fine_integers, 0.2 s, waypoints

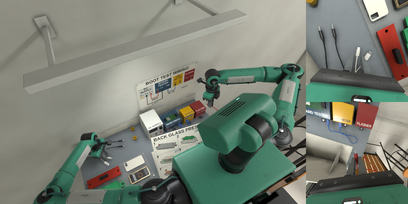R 439 -289 244, -16 -7 -98, 38 -93 0, 9. L 528 409 38, -12 -17 -98, -81 58 0, 23. Base. Camera -43 288 1108, 59 -24 -77, -43 -90 -5
43853,-28890,24401,30360,5977,-2641,936,52839,40869,3813,13537,-26269,1416,2314,0,0,0

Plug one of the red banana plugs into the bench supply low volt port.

45490,-18579,19401,31649,4073,-1276,25,52799,40896,3927,13537,-26262,1432,2314,-32,-8,-4
